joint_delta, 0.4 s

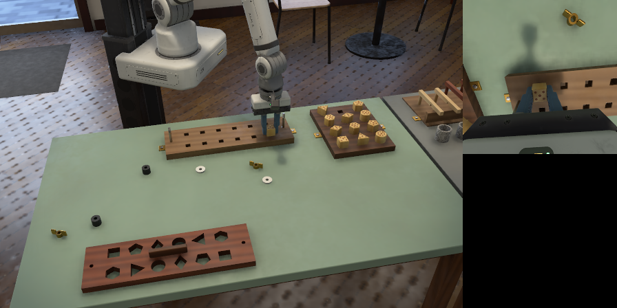R joints 25 41 117 0 21 33, 480 -197 822, 0 0 -100, -84 -54 0, 26. Torso joints 531. Base. Camera 863 -1296 1642, -34 71 -62, 92 40 -4

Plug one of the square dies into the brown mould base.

R500508498501493499514 B500500500
